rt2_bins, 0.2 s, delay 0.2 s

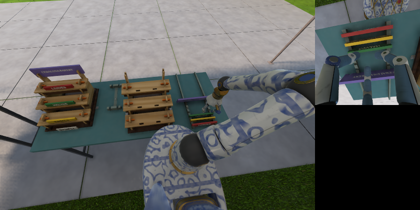R 299 -247 146, -2 0 -100, 64 77 -1, 39, tips 0 -28 146, 24 14 146, -24 14 146. Base. Head -7 60. Camera -62 143 847, 53 -6 -85, -12 -99 -1

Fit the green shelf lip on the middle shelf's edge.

0 131 129 112 128 128 135 184 128 128 128 128 128 128 128 128 128 128 128 128 128 128
